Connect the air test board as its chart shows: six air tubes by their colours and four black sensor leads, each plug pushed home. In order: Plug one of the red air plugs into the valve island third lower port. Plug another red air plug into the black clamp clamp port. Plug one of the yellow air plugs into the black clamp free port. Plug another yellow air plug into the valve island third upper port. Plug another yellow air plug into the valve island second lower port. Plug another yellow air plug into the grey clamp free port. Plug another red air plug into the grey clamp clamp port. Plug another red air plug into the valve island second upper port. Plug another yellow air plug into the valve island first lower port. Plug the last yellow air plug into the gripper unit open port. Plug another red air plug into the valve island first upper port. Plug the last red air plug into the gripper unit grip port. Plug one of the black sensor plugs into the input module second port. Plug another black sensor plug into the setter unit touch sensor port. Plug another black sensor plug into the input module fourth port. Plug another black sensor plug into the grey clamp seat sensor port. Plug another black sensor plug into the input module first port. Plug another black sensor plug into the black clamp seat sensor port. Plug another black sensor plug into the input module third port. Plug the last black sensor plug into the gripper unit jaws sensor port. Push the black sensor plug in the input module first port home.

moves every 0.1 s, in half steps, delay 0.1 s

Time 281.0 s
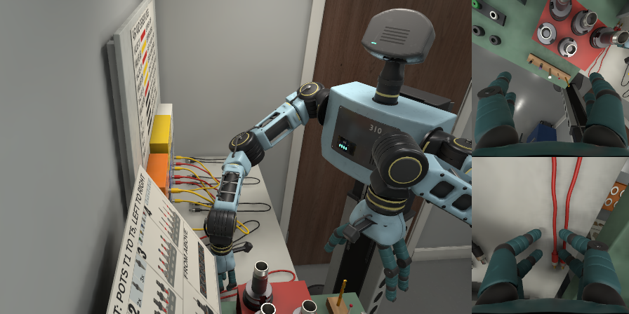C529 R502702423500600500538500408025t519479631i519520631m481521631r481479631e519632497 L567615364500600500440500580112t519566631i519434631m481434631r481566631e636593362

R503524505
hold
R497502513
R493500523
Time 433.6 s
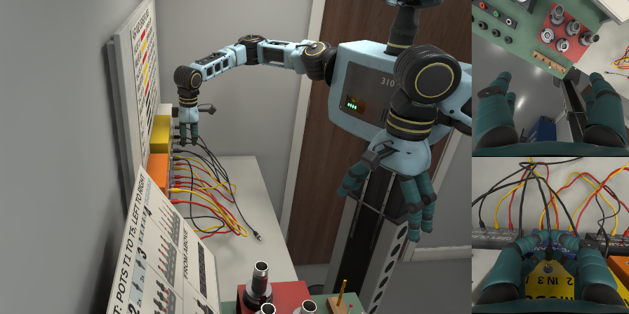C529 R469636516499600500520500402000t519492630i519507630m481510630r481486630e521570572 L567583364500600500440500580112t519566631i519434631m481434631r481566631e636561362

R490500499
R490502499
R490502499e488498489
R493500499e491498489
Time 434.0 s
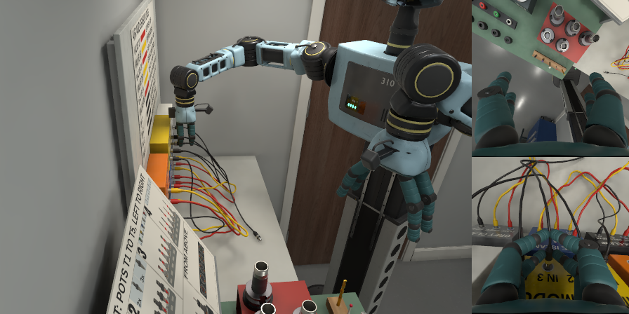C529 R467636515500600500522500402000t519492630i519507630m481510630r481485630e520571570 L567583364500600500440500580112t519566631i519434631m481434631r481566631e636561362

R496498499
hold
R497500500
hold
hold
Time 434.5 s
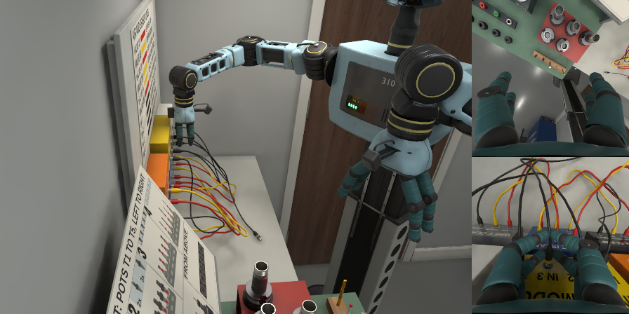C529 R466636515500600500522500402000t519492630i519507630m481510630r481486630e519570570 L567583364500600500440500580112t519566631i519434631m481434631r481566631e636561362

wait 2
Ri500490495m500488495
Rt500512494i500483490m500481490r500520491
R497500500t500514493i500479488m500477488r500524489
R493500499m500477487r500524488
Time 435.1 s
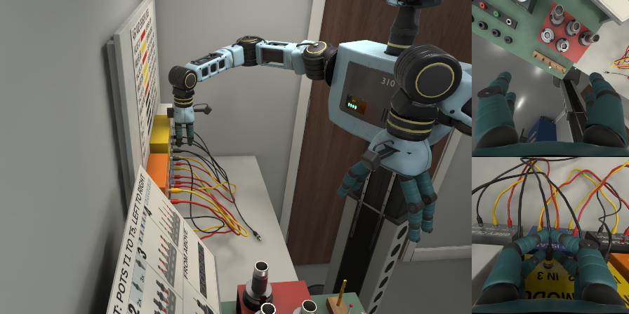C529 R466636515500600500522500402000t519492630i519506630m481510630r481486630e519570569 L567583364500600500440500580112t519566631i519434631m481434631r481566631e636561362

R490500499t500514493
R486500498
R483500498
R481502497
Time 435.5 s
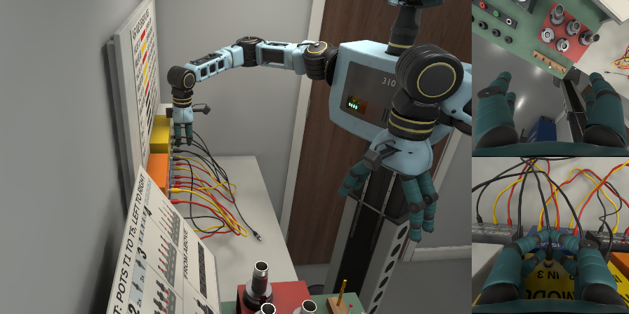C529 R465636515501600500522500402000t519492630i519506630m481510630r481486630e518571568 L567583364500600500440500580112t519566631i519434631m481434631r481566631e636561362

R479502497
R480502498
R482500500
hold
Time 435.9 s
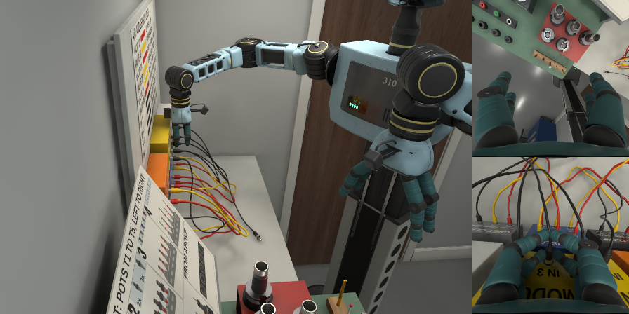C529 R464637515501600500522500402000t519492630i519506630m481510630r481486630e517572567 L568583364500600500440500580112t519566631i519434631m481434631r481566631e636561362

hold
hold
R493500499500500500500t500513493i500480488m500478488r500522489
R502500501t500506497i500490494m500487494r500514494
R503500503t500494500i500505500m500502499r500501499
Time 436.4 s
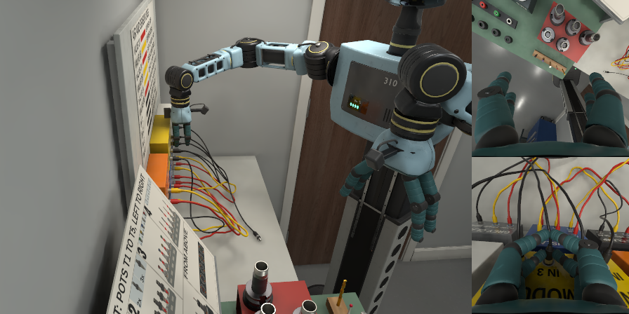C529 R464636515501600500522500402000t519492630i519506630m481510630r481486630e517571567 L567583364500600500440500580112t519566631i519434631m481434631r481566631e636561362

R504498501t500488502i500514502m500510501r500494501
R511484502t500487502i500515502m500512501r500493501
R530470502500498500500t500491501m500511501r500493501
R568456498500484500500i500505500m500505500r500496500
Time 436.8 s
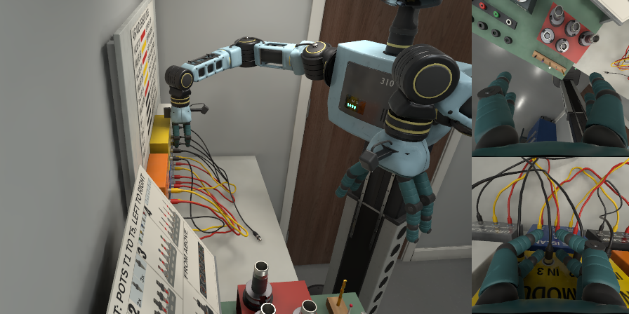C529 R464635515501600500522500402021t519481631i519518631m481518631r481481631e518571568 L566583364500600500440500580112t519566631i519434631m481434631r481566631e636561362

R604454493500466500500m500501500r500499500
R632470480501444498500
R644496466501426498500t500501500
R637536456501408496500
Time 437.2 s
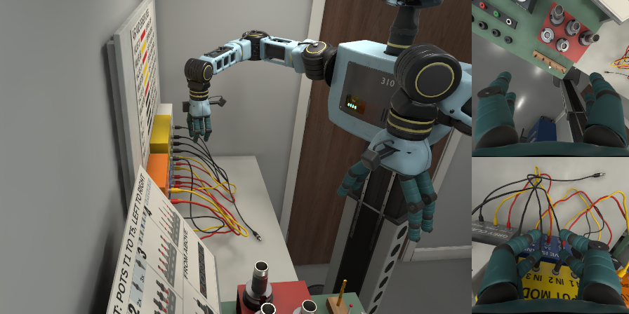C529 R481629513500600501543501410025t519479631i519520631m481521631r481479631e524566575 L567583364500600500440500580112t519566631i519434631m481434631r481566631e636561362

R624566446501398496500
R611588440501392496500
R604598439501390496500
R601602439501390496500
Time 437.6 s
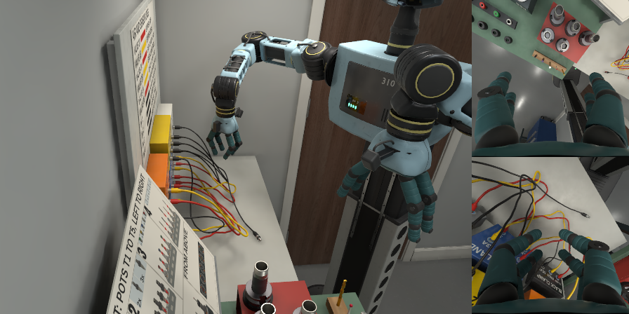C529 R502641504500600502586501450024t519480631i519520631m481521631r481479631e524568575 L567583364500600500440500580112t519566631i519434631m481434631r481566631e636561362

R600602441501392498500
R593606446500400500500
R582608452500412500500e473572437
R564612460500430500500e482570439
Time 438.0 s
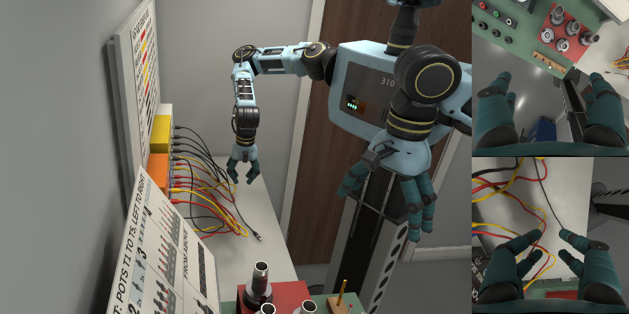C529 R518659494500600504599500510024t519480631i519520631m481521631r481479631e518579566 L567583364500600500440500580112t519566631i519434631m481434631r481566631e636561362

R549612471500448500500e489562445
R534612479499466502500
R525608487499476502500
R519606490499482502500
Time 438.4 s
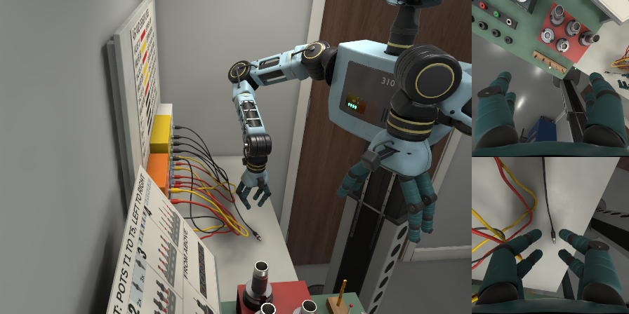C529 R526681488499600504591499542024t519480631i519520631m481521631r481479631e516593554 L567583364500600500440500580112t519566631i519434631m481434631r481566631e636561362

R517600493499486502500
R511570496
R504536498
hold
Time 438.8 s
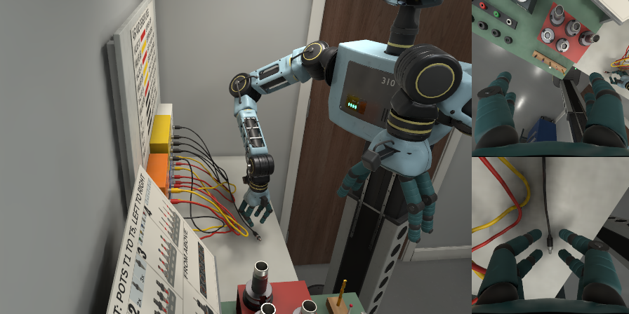C529 R529694487498600504588500548024t519480631i519520631m481521631r481479631e517599549 L567583364500600500440500580112t519566631i519434631m481434631r481566631e636561362

hold
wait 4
R499500502
hold
hold
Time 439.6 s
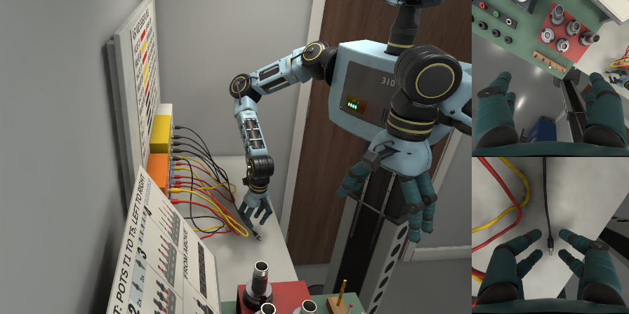C529 R528695487498600504588500547024t519480631i519520631m481521631r481479631e517600549 L567583364500600500440500580112t519566631i519434631m481434631r481566631e636561362

hold
R500520503500496500500
R499542502
R499552502500496500500
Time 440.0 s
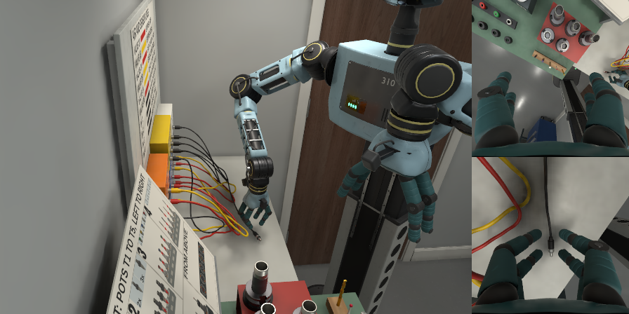C529 R528697487498600504588500548024t519480631i519520631m481521631r481479631e517600549 L567583364500600500440500580112t519566631i519434631m481434631r481566631e636561362

R502548501
R502540501
R500534503
R502522501
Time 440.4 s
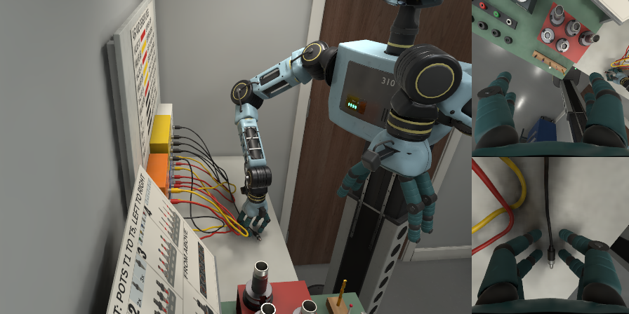C529 R528705487498600504587500549024t519480631i519520631m481521631r481479631e519604546 L567583364500600500440500580112t519566631i519434631m481434631r481566631e636561362

hold
R503514503500500500500
Rm500500501
hold
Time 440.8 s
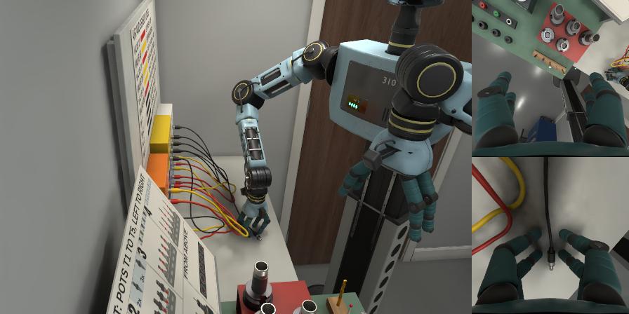C529 R528706487498600502587501549024t519480631i519520631m481520630r481479630e519604546 L567583364500600500440500580112t519566631i519434631m481434631r481566631e636561362

Rm500500502r500501501
R502512501t500505500i500491500m500491501r500510501
hold
Ri500496500
Rt500505500i500496500m500495500r500506500
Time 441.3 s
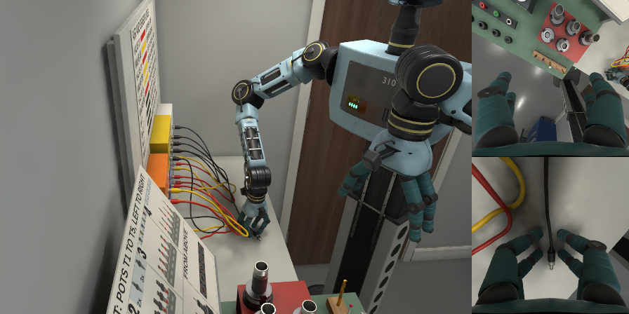C529 R528705487498600502587501549014t519484631i519514631m481518631r481482632e519604546 L567583364500600500440500580112t519566631i519434631m481434631r481566631e636561362

Rt500505500m500495500r500506499
Rt500503499i500495498m500495498r500506498
Rt500507497i500487495m500486495r500515495
Rt500511495i500481491m500480491r500522491
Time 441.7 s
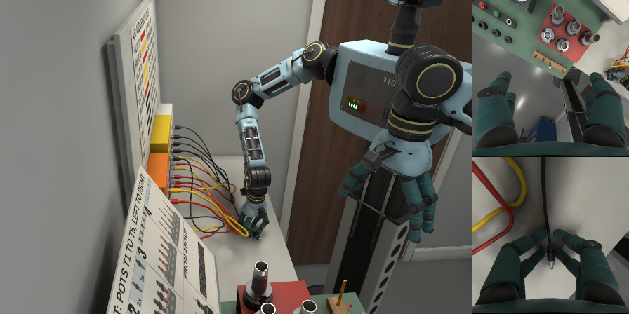C529 R527705487498600502587501549007t519488631i519512631m481515631r481484631e519604546 L567583364500600500440500580112t519566631i519434631m481434631r481566631e636561362

Rm500481492
hold
R503508505
R503506505
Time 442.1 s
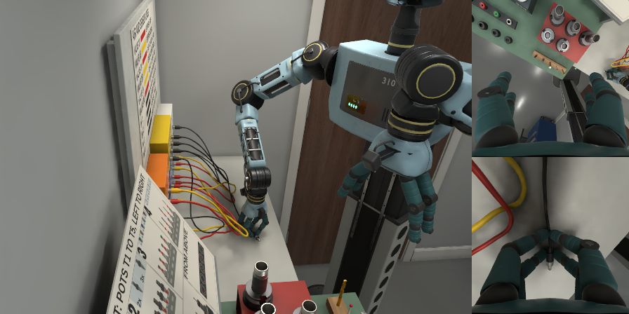C529 R527706486498600502587501549000t519491629i519506629m481511629r481487630e519604546 L567583363500600500440500580112t519566631i519434631m481434631r481566631e636561362

R503500505
R503494505
R503484505
R503470503
R502468501
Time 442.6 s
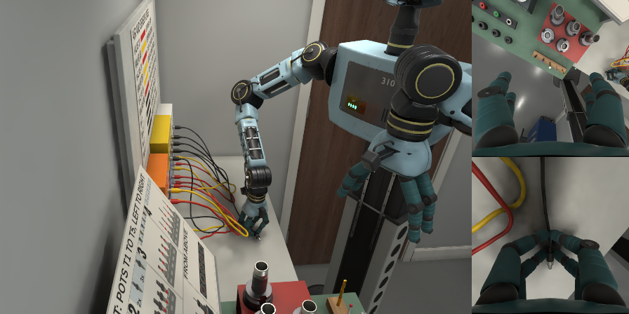C529 R528704487498600503587500549000t519491629i519506629m481511630r481487630e519604546 L567583364500600500440500580112t519566631i519434631m481434631r481566631e636561362

R502478501
hold
hold
hold
